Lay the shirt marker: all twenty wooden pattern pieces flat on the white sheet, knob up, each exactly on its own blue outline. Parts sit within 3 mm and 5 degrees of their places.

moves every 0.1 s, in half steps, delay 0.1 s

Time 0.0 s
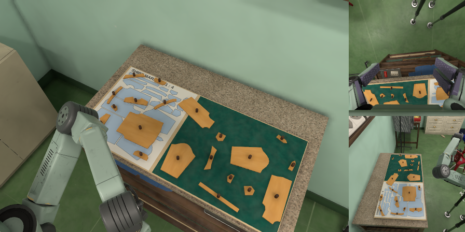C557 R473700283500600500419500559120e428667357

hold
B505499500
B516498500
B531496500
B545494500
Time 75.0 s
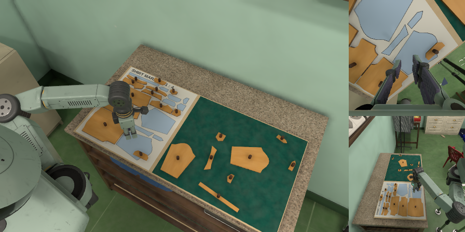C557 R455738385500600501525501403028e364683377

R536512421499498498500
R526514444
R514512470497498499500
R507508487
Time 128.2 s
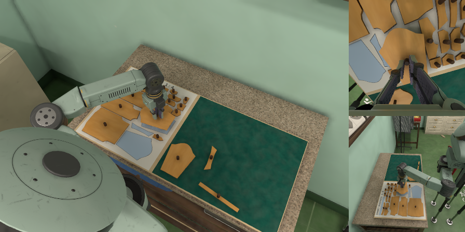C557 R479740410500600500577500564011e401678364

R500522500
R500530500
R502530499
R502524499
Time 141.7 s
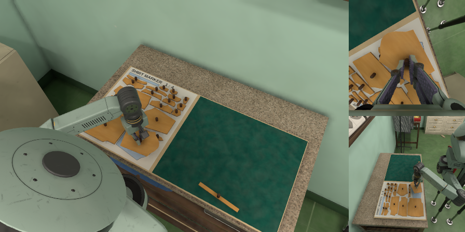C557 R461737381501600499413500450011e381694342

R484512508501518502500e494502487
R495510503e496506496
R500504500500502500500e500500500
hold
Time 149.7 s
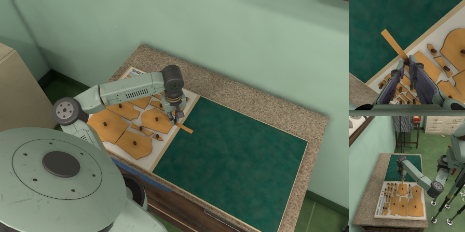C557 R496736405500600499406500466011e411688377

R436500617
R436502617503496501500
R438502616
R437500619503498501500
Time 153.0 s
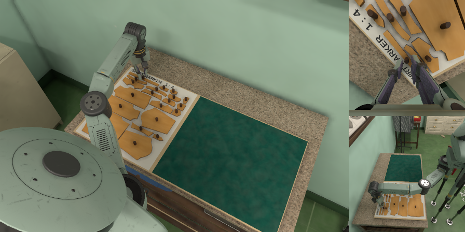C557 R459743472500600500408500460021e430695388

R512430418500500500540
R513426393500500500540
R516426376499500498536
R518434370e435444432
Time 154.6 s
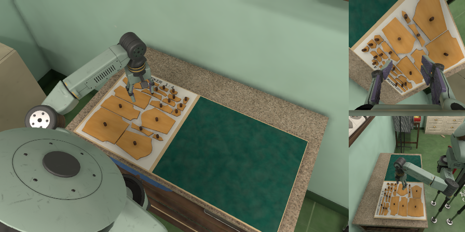C557 R466715420500600500408501460070e400676361

hold
hold
hold
hold
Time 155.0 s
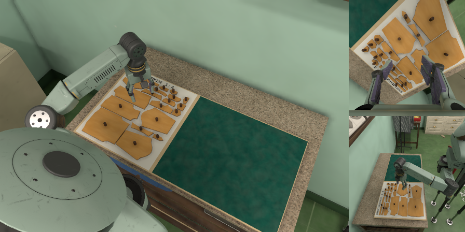C557 R466715420500600500408500460070e400676361

done
